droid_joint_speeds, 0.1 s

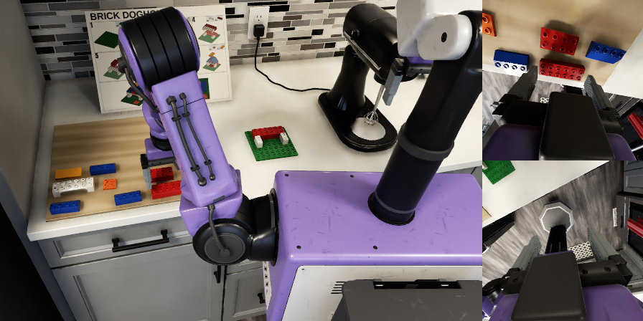R joints 170 35 48 110 5 -110 86, 361 -149 326, 0 0 -100, 0 -100 0, 94. L joints 167 17 -19 129 -9 -40 19, 371 372 57, 0 0 -100, 26 -97 0, 94. Torso joints 764. Base. Camera -325 270 795, 72 -7 -69, -4 -100 7

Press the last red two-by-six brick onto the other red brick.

[-0.01, -0.01, 0.00, -0.01, 0.00, 0.00, 0.00, 0.00, -0.01, 0.01, 0.00, -0.01, 0.00, 0.00, 0.00, 0.00, 0.000, 0.000, 0.000, 0.00]
